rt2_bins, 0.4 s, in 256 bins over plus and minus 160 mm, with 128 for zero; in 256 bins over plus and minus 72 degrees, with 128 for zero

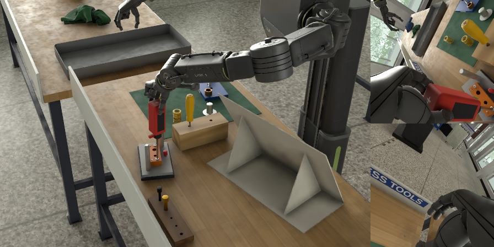R 525 -448 295, 0 0 -100, 99 -10 0, 45, tips 12 10 104, 20 68 105, 6 68 105, -9 34 56, -18 33 50. L 558 67 246, 30 -1 -95, 3 100 0, 34, tips 23 -16 104, 20 -66 106, 4 -61 106, -8 -36 47, -18 -35 43. Base. Camera 873 1371 1093, -25 -79 -56, -95 31 -1

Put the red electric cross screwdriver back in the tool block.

0 128 128 128 128 128 128 113 128 128 128 128 128 128 128 128 128 128 128 128 128 128 128 129 127 131 128 128 153 190 126 129 128 129 128 129 129 129 128 128 128 128 128 128 128 128 128 128
